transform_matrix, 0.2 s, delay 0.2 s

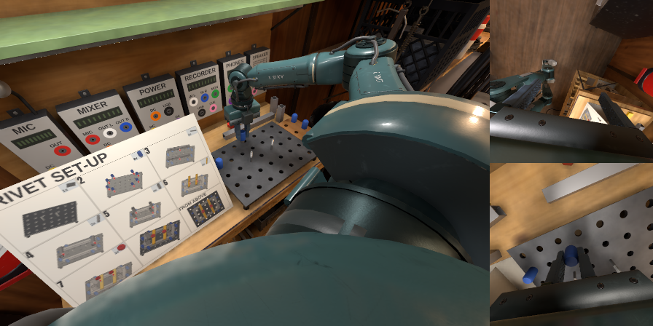R 443 -457 103, 0 0 -100, -34 -94 0, 24. L 272 309 213, 1 -1 -100, 100 -7 1, 110. Base. Head -49 48. Camera 81 -59 551, 44 -50 -74, -75 -66 0
right matrix: 0.940 -0.342 0.001 0.443 -0.342 -0.940 0.001 -0.457 0.001 -0.001 -1.000 0.103; gripper: 0.024
left matrix: 0.070 0.997 0.010 0.272 0.998 -0.070 -0.005 0.309 -0.004 0.010 -1.000 0.213; gripper: 0.110
base: 0.000 0.000 0.000
head: -0.850 0.840

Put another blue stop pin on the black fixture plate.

right matrix: 0.770 -0.638 -0.002 0.474 -0.638 -0.770 -0.003 -0.388 0.000 0.004 -1.000 0.086; gripper: 0.000
left matrix: 0.070 0.997 0.011 0.273 0.998 -0.070 -0.005 0.309 -0.005 0.011 -1.000 0.213
